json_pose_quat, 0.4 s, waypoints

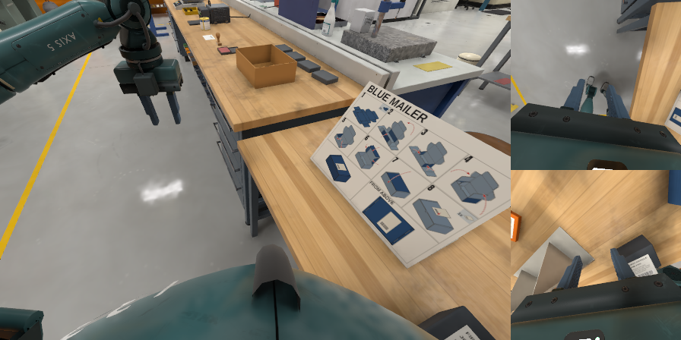R 258 -497 187, 6 14 -99, -100 -1 -6, 53. L 510 243 262, -1 0 -100, 18 -98 0, 40. Base. Head 4 47. Camera 109 6 531, 68 5 -73, 7 -100 0
{"right": {"position": [0.258, -0.497, 0.187], "rotation": [0.072, -0.710, 0.700, 0.029], "gripper": 0.053}, "left": {"position": [0.510, 0.243, 0.262], "rotation": [0.000, -0.996, -0.090, 0.004], "gripper": 0.040}, "base": [0.000, 0.000, 0.000], "head": [0.070, 0.819]}

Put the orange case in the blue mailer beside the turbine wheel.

{"right": {"position": [0.292, -0.579, 0.176], "rotation": [0.115, -0.626, 0.770, 0.047], "gripper": 0.062}}
